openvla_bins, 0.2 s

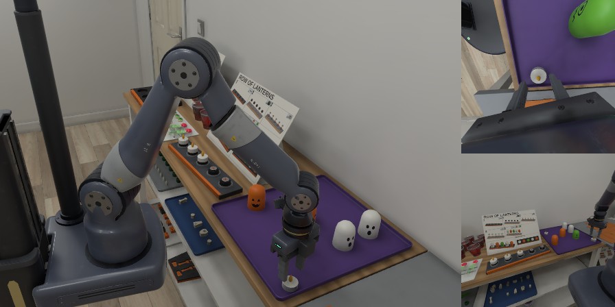R 144 275 913, -2 87 49, 78 -29 56, 47. Base. Camera 738, 2 -87 -48

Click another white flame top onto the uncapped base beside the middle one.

128 130 130 128 128 128 109 128 128 128
